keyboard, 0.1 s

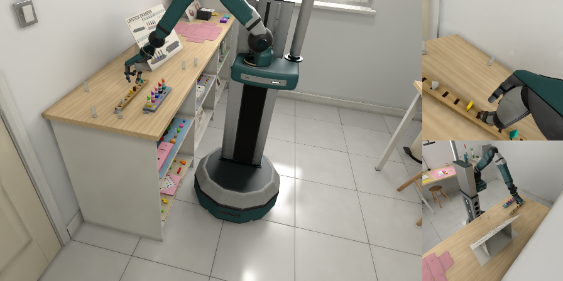R -339 654 1278, -4 98 -19, -96 1 26, 12, tips 15 28 124, 15 67 126, 6 43 74. Base. Camera 1526, 4 62 79, 100 -6 0

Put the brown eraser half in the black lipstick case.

> f1 x1
